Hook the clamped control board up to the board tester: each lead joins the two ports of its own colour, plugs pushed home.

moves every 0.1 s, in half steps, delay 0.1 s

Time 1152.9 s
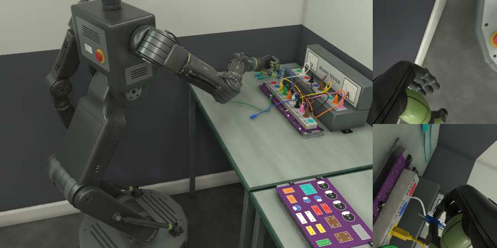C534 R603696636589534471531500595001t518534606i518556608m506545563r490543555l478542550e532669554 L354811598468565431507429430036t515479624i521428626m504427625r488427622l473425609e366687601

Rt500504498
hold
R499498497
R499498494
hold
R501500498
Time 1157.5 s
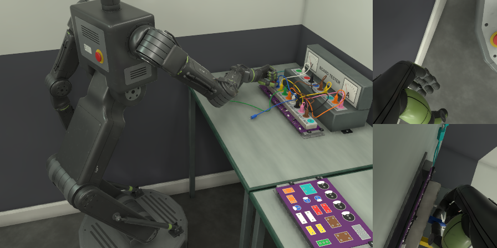C534 R601707635590534474530493595000t514537605i518557610m506545563r489543556l478541551e528673555 L354811598468565431507429430036t515479624i521428626m504427625r488427622l473425609e366687601

R498514499495500504500
R500506500
R501500503496500502500
R502494504496500502500
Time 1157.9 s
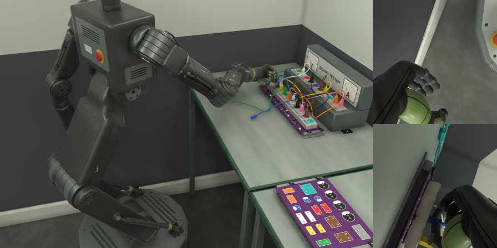C534 R601707636590534473530496595000t515536606i518557610m506545563r489543556l478541551e528673555 L354811598468565431507429430036t515479624i521428626m504427625r488427622l473425609e366687601

R504490505496500502500
hold
hold
R500498500500500500500
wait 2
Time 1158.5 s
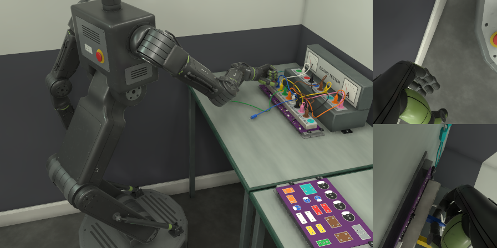C534 R602706636590535472531499595000t516536606i518557610m506545563r489543556l478541551e529672555 L354811598468565431507429430036t515479624i521428626m504427625r488427622l473425609e366687601

hold
Rt503521486i505478483
Rt501510495i502490494
Rt500499500i500501500
Rt500497500i500503500
Rt500495500i499505500
Rt500490502i499511499m500499504r500498503l500500501
R501500498t500492502i499507499m500498507r500499503l501498505
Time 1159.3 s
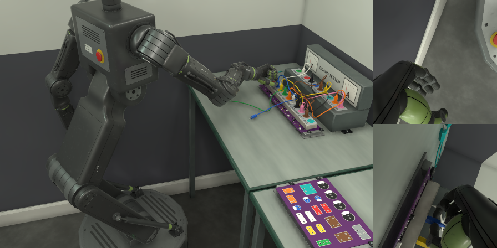C534 R601706636589535472531498595006t516532606i518561610m506545563r489543556l478541551e529672555 L354811598468565431507429430036t515479624i521428626m504427625r488427622l473425609e366687601

Rt501497500i500504499m500498507r500498507l501499504
Rt501501499i500500499m500500506r500500504
Rt501502499i500499499m500501504r500500502l501499503
Rm500501503r500500502
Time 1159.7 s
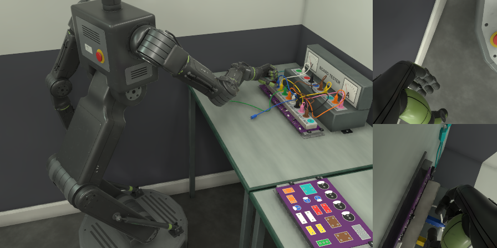C534 R602706636589535472531498595013t517527607i517567608m506543572r490541562l478540555e529672555 L354811598468565431507429430036t515479624i521428626m504427625r488427622l473425609e366687601

R496486502l501499503
R491470506501500498500m500500501r500500502
R484456506r500500502
R477448507l500500501
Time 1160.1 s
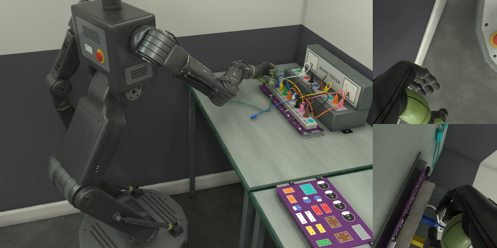C534 R600702637590534472530498595012t517528607i517566608m506543574r490541564l479539559e529672555 L354811598468565431507429430036t515479624i521428626m504427625r488427622l473425609e366687601

R470446495499498509500r500499501
R464450482502496520500
R465462469502494527500
R469474464501490532500
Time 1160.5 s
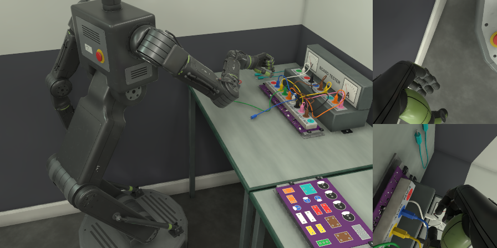C534 R593692635587543475528500596012t517528607i517566608m506543574r490540566l478539559e532672548 L354811598468565431507429430036t515479624i521428626m504427625r488427622l473425609e366687601

R471480460500490533500
R471480460500490533500e523484456
R473482461502492534500
R473480461502492534500
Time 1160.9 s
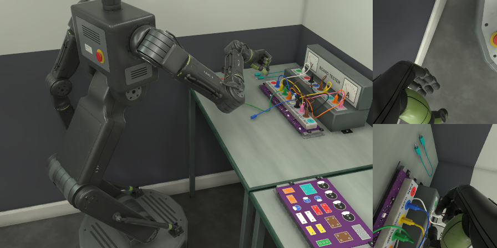C534 R586688627576563481519506598012t517528607i517566608m506543574r490540566l478539559e537669538 L354811598468565431507429430036t515479624i521428626m504427625r488427622l473425609e366687601

R474482467500492531500
R479484470500492526500
R484490476500494522500
R487492483501496517500
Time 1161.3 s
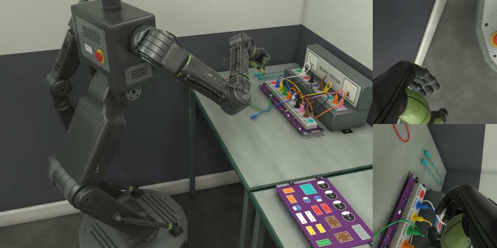C534 R580685620562577486511509599012t517528607i517566608m506543574r490540566l478539559e539667531 L354811598468565431507429430036t515479624i521428626m504427625r488427622l473425609e366687601

R492496490
R498498496500500504500
R500500500499500502500
R502498501
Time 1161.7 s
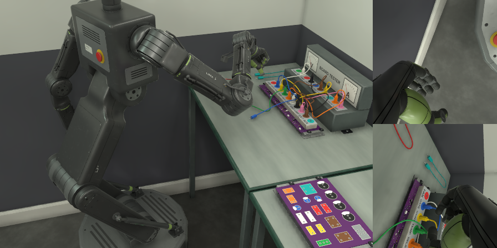C534 R578685618557581487510509599012t517528607i517566608m506543574r490540566l478539559e539666530 L354811598468565431507429430036t515479624i521428626m504427625r488427622l473425609e366687601

hold
hold
B500500503
B500500513
B500500529
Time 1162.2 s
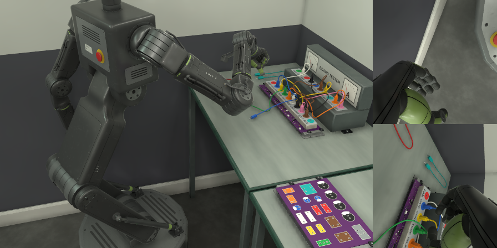C534 R578685619557581487509509599012t517528607i517566608m506543574r490540566l478539559e540666532 L353811597468565431507429430036t515479624i521428626m504427625r488427622l473425609e366687600

B500500546
B501500558
B501500565
B501500565
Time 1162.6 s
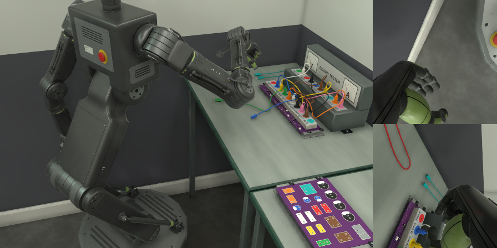C534 R569685639558581495495509599012t517528607i517566608m506543574r490540566l478539559e544666550 L350811585479565427517429432036t515479624i521428626m504427625r488427622l473425609e361687589

B501501563
B500501554
B500500541
B500500524
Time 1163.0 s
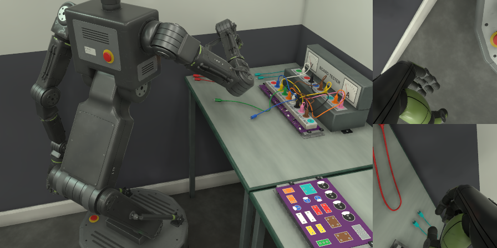C534 R554685663558581506477510597012t517528607i517566608m506543574r490540566l478539559e545666569 L348811571492565425529429436036t515479624i521428626m504427625r488427622l473425609e358687577

hold
hold
hold
hold
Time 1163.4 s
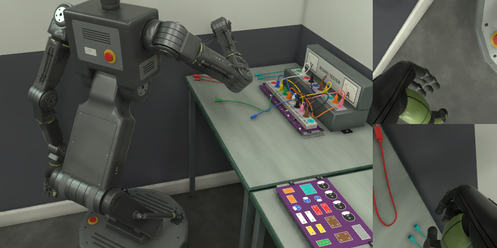C534 R551685666558581507475510596012t517528607i517566608m506543574r490540566l478539559e545666570 L348811569494565424531429436036t515479624i521428626m504427625r488427622l473425609e358687576

hold
R504504486498498503500
R509508470496496510500
R517514454495494516500
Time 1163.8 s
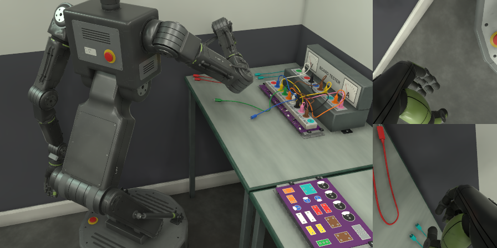C534 R552686663555583507473510596012t517528607i517566608m506543574r490540566l478539559e546666567 L348811569494565424531429436036t515479624i521428626m504427625r488427622l473425609e358687577

R520518442492492521500
R526524426488488526500
R530528415488486530500
R532532409487486532500
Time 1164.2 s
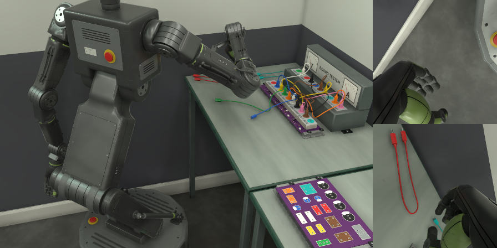C534 R557692647539592504463511592012t517528607i517566608m506543574r490540566l478539559e551664552 L348811569494565424531429436036t515479624i521428626m504427625r488427622l473425609e358687577

R533534407487486532500
R532532409487486532500
R531530406486486534500
R530528408486486534500
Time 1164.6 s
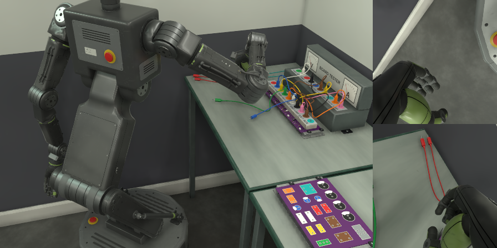C534 R563699627516599498451510587012t517528607i517566608m506543574r490540566l478539559e554658536 L348811569494565424531429436036t515479624i521428626m504427625r488427622l473425609e358687577

R531528406486486534500
R530526408486486534500
R531526411487486532500
R528526418486488529500
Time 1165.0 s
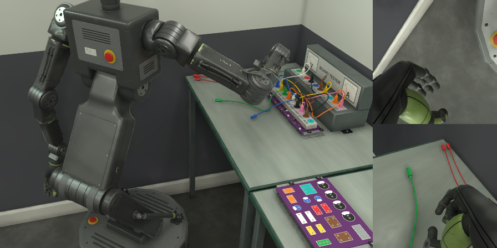C534 R569705606492599489441504580012t517528607i517566608m506543574r490540566l478539559e554655529 L348811569494565424531429436036t515479624i521428626m504427625r488427622l473425609e358687577

R523524430487490525500
R516526449491492518500
R509528468494494513500
R502518485496496507500
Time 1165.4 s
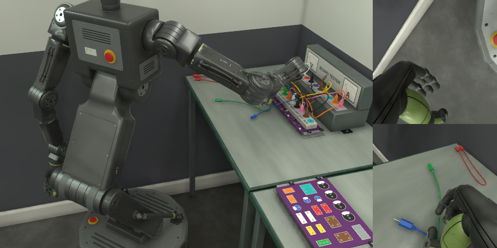C534 R573711593478596482436499576012t517528607i517566608m506543574r490540566l478539559e554656531 L348811568494565424531429436036t515479624i521428626m504427625r488427622l473425609e358687577

hold
hold
hold
hold
hold
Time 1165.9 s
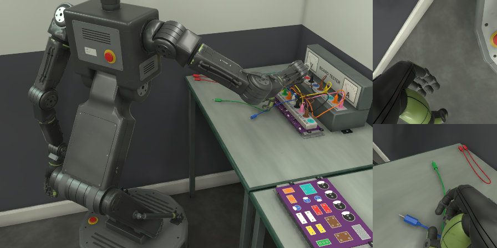C534 R573712593478596481435500576012t517528607i517566608m506543574r490540566l478539559e554656531 L348811569494565424531429436036t515479624i521428626m504427625r488427622l473425609e358687577

R500500504
R498500506
hold
hold
hold
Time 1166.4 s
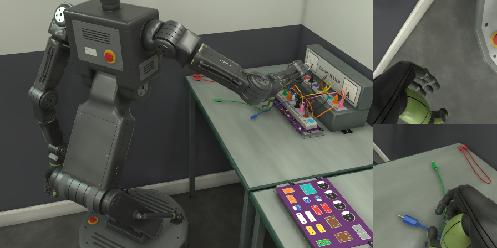C534 R573712593478596481435500576012t517528607i517566608m506543574r490540566l478539559e554656532 L348811569494565424531429436036t515479624i521428626m504427625r488427622l473425609e358687577

R489506491
R479514482500502500500
R473520476500504500500
R476520475
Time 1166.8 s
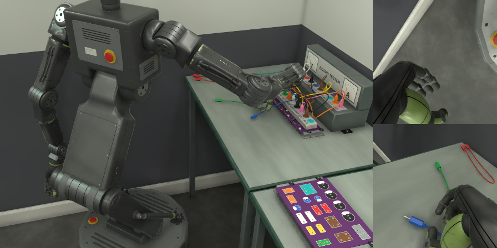C534 R569715590477596481436500577012t517528607i517566608m506543574r490540566l478539559e553656526 L348811569494565424531429436036t515479624i521428626m504427625r488427622l473425609e358687577

R480524483500502500500
R486526491
R494522498
R499516502
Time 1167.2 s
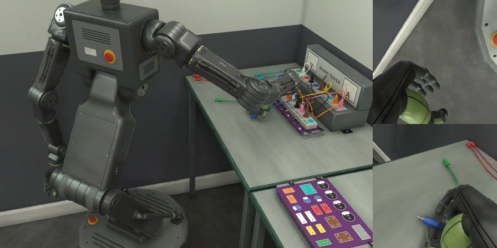C534 R566720587477596482437500577012t517528607i517566608m506543574r490540566l478539559e551656523 L348811568494565424531429436036t515479624i521428626m504427625r488427622l473425609e358687577

R501508503
R499502502
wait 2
R499500502
R499504502
R499508502
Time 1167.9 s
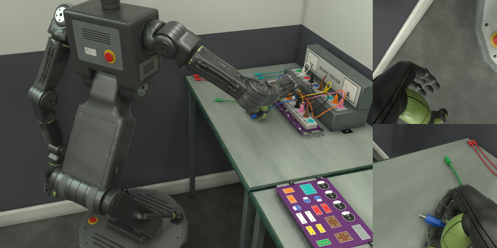C534 R566721587477596482437500577012t518528606i517566608m506543574r490540566l478539559e551658524 L348811569494565424531429436036t515479624i521428626m504427625r488427622l473425609e358687577

R499498502
Rt499500501
hold
hold
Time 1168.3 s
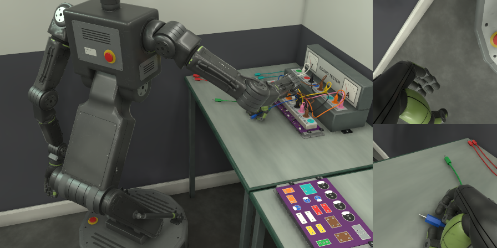C534 R566721587477596482437500577012t517528607i517566608m506543574r490540566l478539559e551658523 L348811569494565424531429436036t515479624i521428626m504427625r488427622l473425609e358687577

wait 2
Rt500505500i501495500
hold
Ri500495500
Ri500495500
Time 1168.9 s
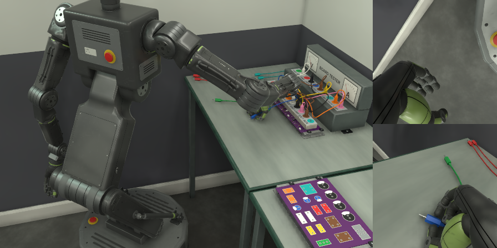C534 R566721587477596482437500577005t518532607i518561608m506543574r490540566l478539559e551658523 L348811568494565424531429436036t515479624i521428626m504427625r488427622l473425609e358687577

Rt500501500i500495500
Rt500502500i501495500
Rt500501499i500497499
R499504502t501509495i502492495m500500498r500500498l500501498
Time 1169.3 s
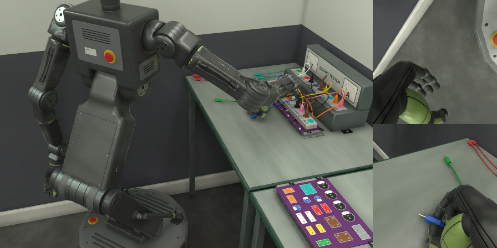C534 R566721587477596482437500577003t518533607i518557608m506543574r490540566l478539559e551658523 L348811569494565424531429436036t515479624i521428626m504427625r488427622l473425609e358687577

R499506502t502516491i503486490m500500497r500500497l501500497
R499506502t502517490i503485490m500500497l501501497
Rt502517491i503484491m500500497r500500497l501501497
R498506503498500499500m500500497r500500497
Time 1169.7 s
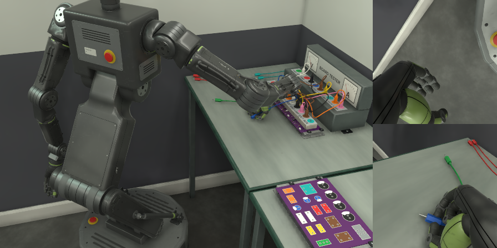C534 R566722587477596482437500577000t518535604i519556606m506543570r490540562l479540556e551658524 L348811568494565424531429436036t515479624i521428626m504427625r488427622l473425609e358687577

Rm500500497l500500498
Rm500500497r500501497l500500498
hold
R501504503m500500497r500501497l500501498
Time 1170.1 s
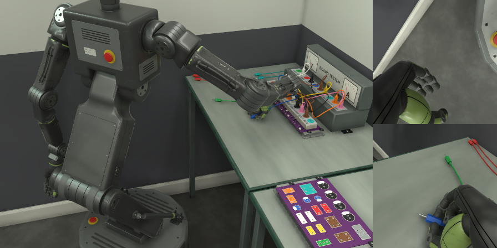C534 R566722587478596482437500577000t518535605i519556606m506543567r490541559l478540553e551658524 L348811568494565424531429436036t515479624i521428626m504427625r488427622l473425609e358687577

hold
hold
R501490503t502515493i503487493m500501498r500501499l500501499
R501478503t501513494i502488494
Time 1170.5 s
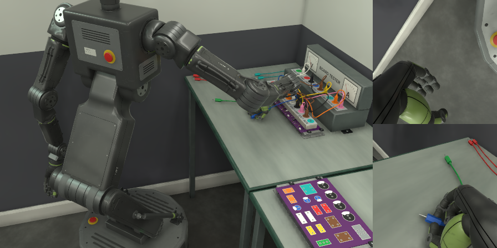C534 R566722587478596481437500577000t518535605i519556607m506543564r490541557l478541552e551658524 L348811569494565424531429436036t515479624i521428626m504427625r488427622l473425609e358687577

R508462505500504493500t501512494i502489494r500501499
R514450509500510486500t501508496i501492496m500501499r500501499l500500499
R523442512500514478500t502503498i498496498
R528442515500518474500
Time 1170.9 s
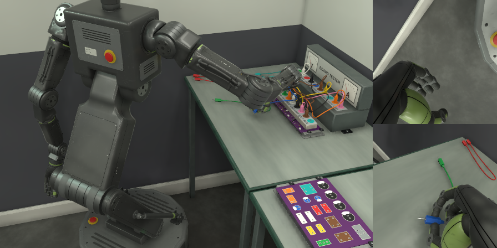C534 R570712588486597482442506581001t517535606i519556607m506545562r490543556l478542551e552651519 L348811568494565424531429436036t515479624i521428626m504427625r488427622l473425609e358687577

R531448518499520471500i500496498
R531452518499520471500
R531456518499520471500t500503498
R533456519500522469500
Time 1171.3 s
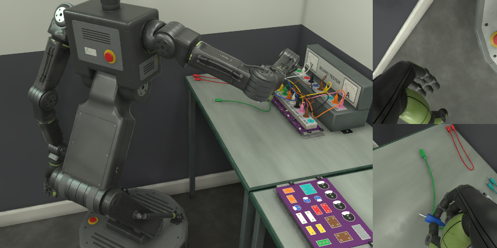C534 R577702591504598482458518589002t518534606i518557608m506545562r490543556l478542550e554641515 L348811569494565424531429436036t515479624i521428626m504427625r488427622l473425609e358687577

R533456519499522468500
R531458518499520468500
R533458519500520469500
R533458519500522469500
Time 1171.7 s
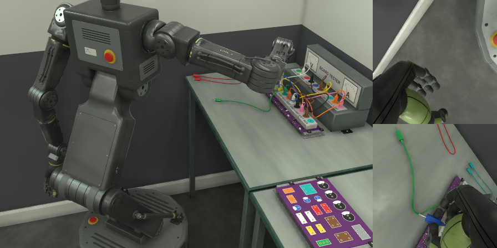C534 R586693595524595480478526594002t518534606i518557608m506545562r490543556l478542550e556634513 L348811569494565424531429436036t515479624i521428626m504427625r488427622l473425609e358687577

R533460519499522468500
R531460518499522468500
R532458520499522468500
R533460519499520468500
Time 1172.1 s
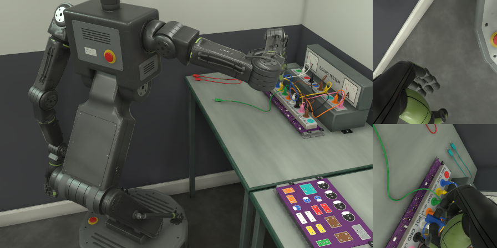C534 R593684598541587474500529596002t518534606i518557608m506545562r490543556l478542550e556636516 L348811569494565424531429436036t515479624i521428626m504427625r488427622l473425609e358687577

R537468521499520468500
R539478520498522470500
R544488523498522470500
R549494524499520468500
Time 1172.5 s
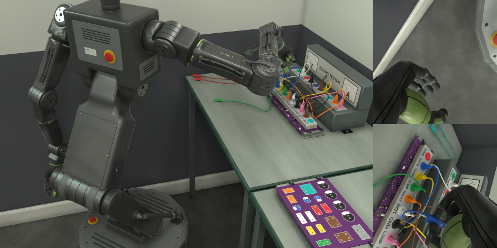C534 R603678602555576465522527594002t518534606i518557608m506545562r490543556l478542550e557644524 L348811569494565424531429436036t515479624i521428626m504427625r488427622l473425609e358687577

R548498526499520468500t501505498i501494497
R550498525499522468500t501506498i501493497
R549498524499520468500t501507497i502492496
R549500524497520467500t501508496
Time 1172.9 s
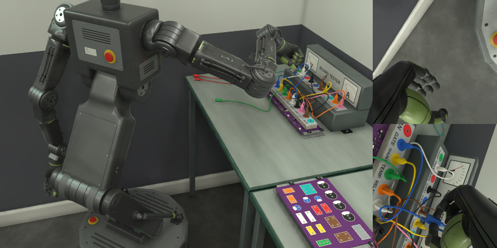C534 R613678606563564456540522589002t518534606i519556608m506545562r490543556l478542550e557650532 L348811569494565424531429436036t515479624i521428626m504427625r488427622l473425609e358687576

R550500525497520467500t501510495i502491495
R552500526499520468500
R550502525499520468500t501511495i501490495
R550508522498520470500
